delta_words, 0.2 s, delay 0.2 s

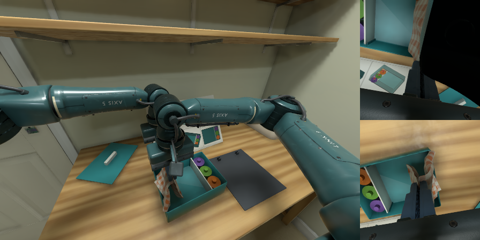R -25 317 227, -1 100 0, -91 -1 -41, 3. L -68 317 325, -1 100 0, -91 -1 -42, 3. Base. Camera 499, 0 49 87, 100 0 0

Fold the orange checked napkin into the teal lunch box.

R right 7 down 63 away 4 tipaway 2 tipright 4 open 2 L right 7 down 62 away 4 tipaway 2 tipright 4 close 3 B500500500
